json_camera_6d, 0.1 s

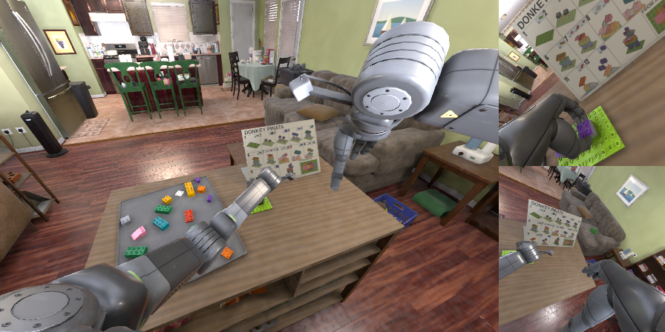R 186 3 393, 0 81 59, 43 -53 73, 96, tips 15 -12 123, 21 106 124, 4 106 125, -13 107 122, -28 104 102. L 46 138 853, -2 79 61, 31 58 -75, 26, tips 14 -24 124, 23 -65 125, 6 -65 125, -10 -43 56, -22 -42 51. Base. Camera 661, 0 -81 -59
{"right": {"position": [0.186, 0.003, 0.393], "rotation": [-0.902, -0.252, 0.349, 0.431, -0.530, 0.730], "gripper": 0.096, "thumb": [0.015, -0.012, 0.123], "index": [0.021, 0.106, 0.124], "middle": [0.004, 0.106, 0.125], "ring": [-0.013, 0.107, 0.122], "little": [-0.028, 0.104, 0.102]}, "left": {"position": [0.046, 0.138, 0.853], "rotation": [0.951, -0.171, 0.257, 0.308, 0.584, -0.751], "gripper": 0.026, "thumb": [0.014, -0.024, 0.124], "index": [0.023, -0.065, 0.125], "middle": [0.006, -0.065, 0.125], "ring": [-0.010, -0.043, 0.056], "little": [-0.022, -0.042, 0.051]}, "base": [0.000, 0.000, 0.000]}

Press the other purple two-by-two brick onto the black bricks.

{"right": {"position": [0.186, 0.003, 0.394], "rotation": [-0.902, -0.251, 0.350, 0.431, -0.530, 0.730], "gripper": 0.096, "thumb": [0.015, -0.012, 0.123], "index": [0.021, 0.106, 0.124], "middle": [0.004, 0.106, 0.125], "ring": [-0.013, 0.107, 0.122], "little": [-0.028, 0.104, 0.102]}, "left": {"position": [0.045, 0.143, 0.855], "rotation": [0.951, -0.169, 0.259, 0.309, 0.579, -0.755], "gripper": 0.011, "thumb": [0.018, -0.050, 0.116], "index": [0.022, -0.053, 0.121], "middle": [0.006, -0.054, 0.121], "ring": [-0.011, -0.042, 0.056], "little": [-0.021, -0.041, 0.051]}, "base": [0.000, 0.000, 0.000]}
